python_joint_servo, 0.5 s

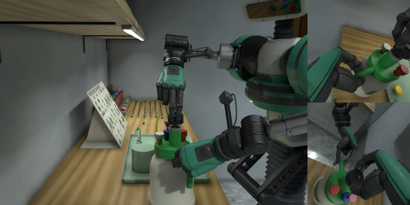R joints 100 22 -86 101 89 -59 8, 426 115 286, 2 -1 -100, 30 95 -1, 36, tips 15 21 124, 24 72 125, 6 72 126, -10 44 56, -22 42 50. L joints 7 93 -27 124 122 -19 24, 411 195 180, -9 -81 -58, -99 -1 17, 10, tips 15 -34 124, 23 -60 125, 6 -59 125, -10 -43 56, -22 -42 51. Torso joints 283. Base. Camera 622 859 474, -17 -96 -20, -98 17 1
right.servo_j([1.742, 0.378, -1.497, 1.759, 1.557, -1.028, 0.142])
right.gripper.move(0.036)
right.move_thumb(0.015, 0.021, 0.124)
right.move_index(0.024, 0.072, 0.125)
right.move_middle(0.006, 0.072, 0.126)
right.move_ring(-0.010, 0.044, 0.056)
right.move_little(-0.022, 0.042, 0.050)
left.servo_j([0.124, 1.618, -0.467, 2.165, 2.129, -0.324, 0.415])
left.gripper.move(0.010)
left.move_thumb(0.015, -0.034, 0.124)
left.move_index(0.023, -0.060, 0.125)
left.move_middle(0.006, -0.059, 0.125)
left.move_ring(-0.010, -0.043, 0.056)
left.move_little(-0.022, -0.042, 0.051)
torso.move(0.283)
base.move(0.000, 0.000, 0.000)

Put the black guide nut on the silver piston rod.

right.servo_j([1.725, 0.368, -1.519, 1.759, 1.516, -1.011, 0.154])
right.gripper.move(0.021)
right.move_thumb(0.016, 0.035, 0.121)
right.move_index(0.022, 0.065, 0.124)
right.move_middle(0.007, 0.065, 0.123)
right.move_ring(-0.010, 0.044, 0.055)
right.move_little(-0.022, 0.042, 0.051)
left.servo_j([0.125, 1.619, -0.466, 2.165, 2.131, -0.326, 0.414])
left.gripper.move(0.000)
left.move_thumb(0.019, -0.066, 0.109)
left.move_index(0.021, -0.043, 0.118)
left.move_middle(0.005, -0.044, 0.117)
left.move_ring(-0.011, -0.044, 0.055)
left.move_little(-0.021, -0.041, 0.052)
